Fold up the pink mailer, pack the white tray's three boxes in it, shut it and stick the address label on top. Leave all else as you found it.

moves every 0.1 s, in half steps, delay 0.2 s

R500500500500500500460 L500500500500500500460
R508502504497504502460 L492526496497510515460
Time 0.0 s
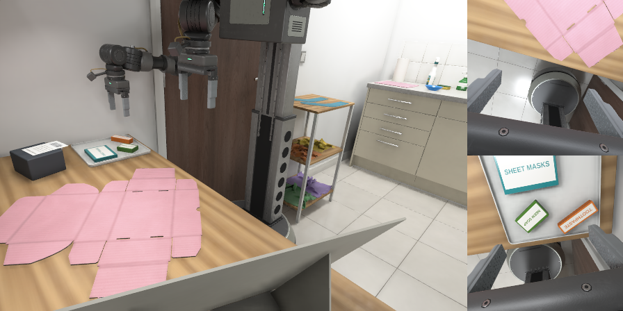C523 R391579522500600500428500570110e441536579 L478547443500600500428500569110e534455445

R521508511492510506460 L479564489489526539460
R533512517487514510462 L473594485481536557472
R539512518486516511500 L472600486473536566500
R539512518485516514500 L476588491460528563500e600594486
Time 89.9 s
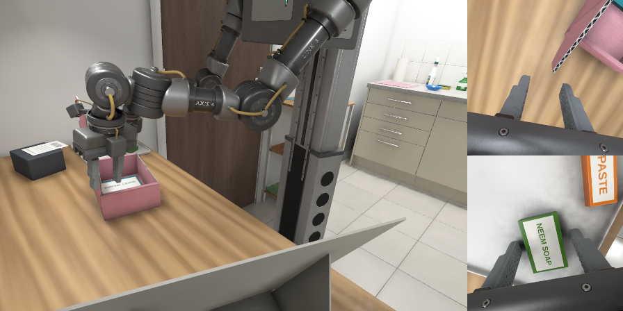C523 R397616517483598505525500597052e476549544 L436580383485599503559506580040e515538410

hold
R500498500500500500496
hold
hold
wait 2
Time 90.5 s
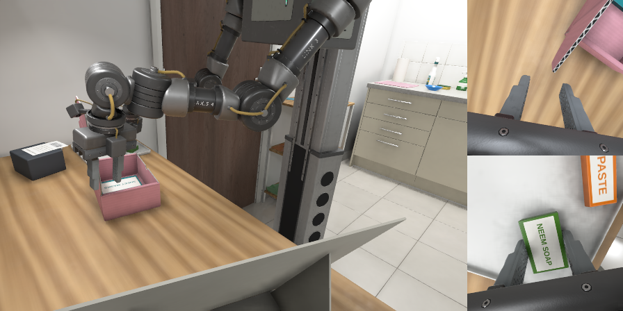C523 R397616517483598505525500597045e476549544 L436580383485599503559506580040e515538410

R506466499
R513436491500498500500
R523426460499488497500
R536442426500476496500
R543454397500470496500
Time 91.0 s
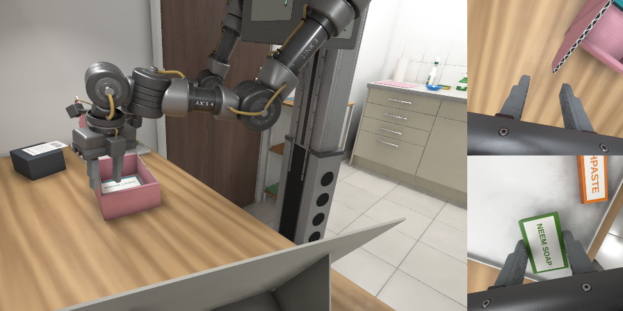C523 R399607514483598504523500597045e479550542 L436580383485599503559506580040e515538410

R543458388500468496500
R544458383499468497500
R548458381501466498500
R550462378503468499500
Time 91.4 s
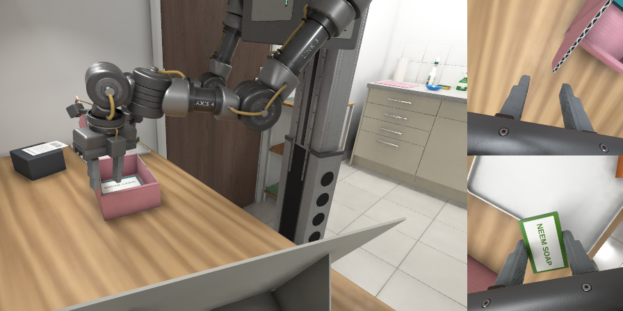C523 R406600497485599501506499600045e481550534 L436580383485599503559506580040e515538410

R549466375503468502500
R547472371504470505500
R546480373504470505500
R543484371501470506500
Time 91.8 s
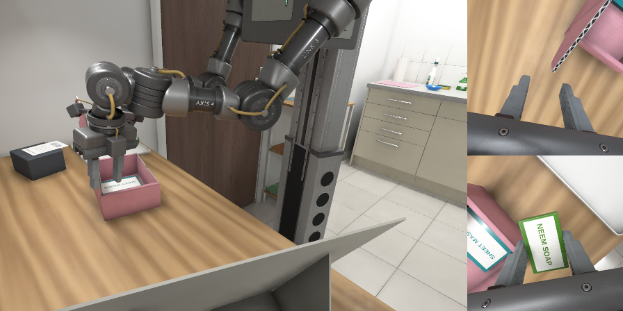C523 R415592471484599500482497598045e480548522 L436580383485599503559506580040e515538410

R542492375501470506500
R542498379500472504500
R540504386498472503500
R536508395496472500500
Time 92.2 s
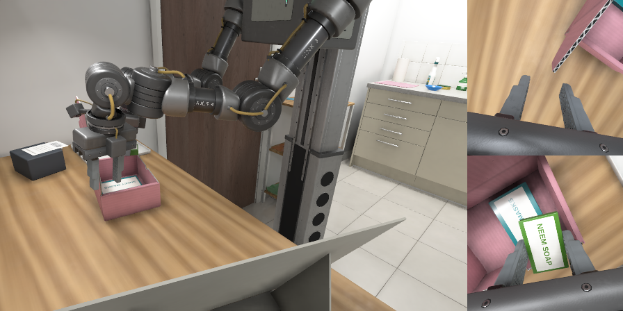C523 R423591447480598499464494593045e475543512 L436580383485599503559506580040e515538410

R537512405495474497500
R536514421494478494500
R535516437495484492500e496476457
R523512465497490493500
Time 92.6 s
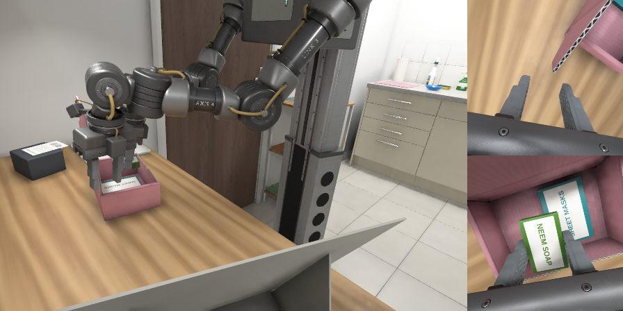C523 R429593429482598493449497586045e473538501 L436580383485599503559506580040e515538410

R510502485498496496500
hold
hold
hold
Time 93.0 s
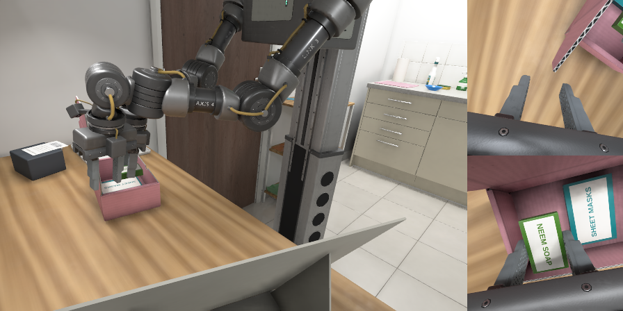C523 R432594424485598491445500584045e473536497 L436580383485599503559506580040e515538410

hold
R496540495500500500490
R493578493
R489602495
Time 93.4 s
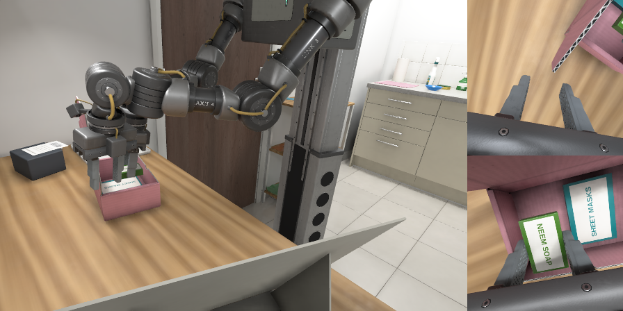C523 R432594424485598491445500584045e473536498 L436580383485599503559506580040e515538410

R491596496
R494574498
R500548500499500502513
R499522502
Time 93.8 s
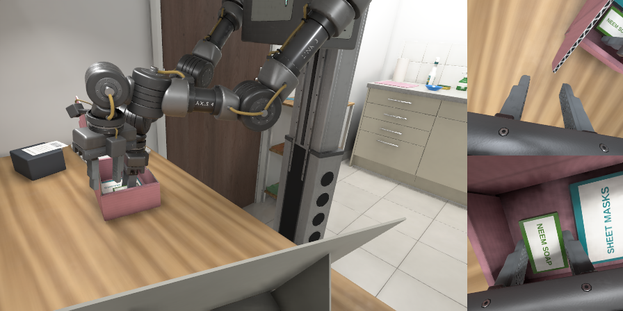C523 R431614423486599491445500584045e469531492 L436580383485599503559506580040e515538410

hold
hold
hold
hold
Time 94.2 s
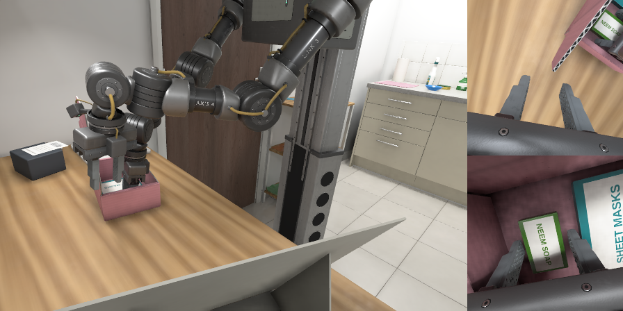C523 R430616423485598491446500584058e469530491 L436580383485599503559506580040e515538410

hold
R503462499
R506422502
R510388506
R510384518500504500492
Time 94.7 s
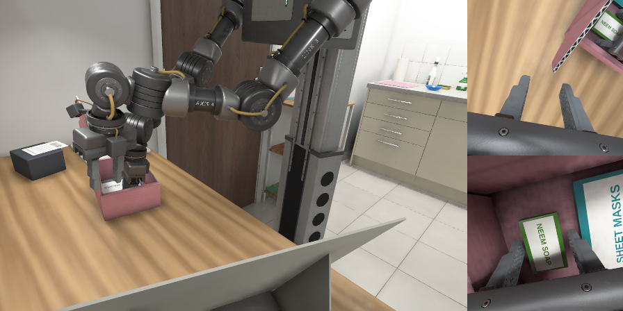C523 R431615423485598491445500584058e469531492 L436580383485599503559506580040e515538410

R495410544503518502500
R476446575508534505500
R463472602510546506500
R462478611510548506500
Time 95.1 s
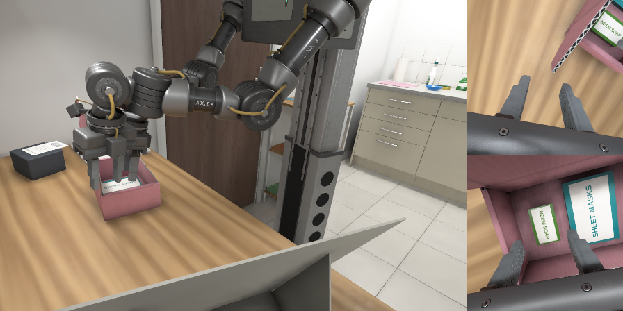C523 R432595426484598491448500586051e473537499 L436580383485599503559506580040e515538410

R463480621509546504500
R463482624508544503500
R462486630507540500500
R462488630506536499500
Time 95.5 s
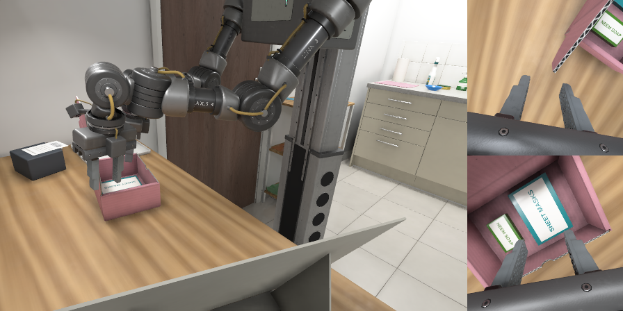C523 R425589449480598503479492597050e476544513 L436580383485599503559506580040e515538410

R461490632504532498500
R460494633502530497500e516516549
R458498632500526496500e517514544
R455502630499522494500
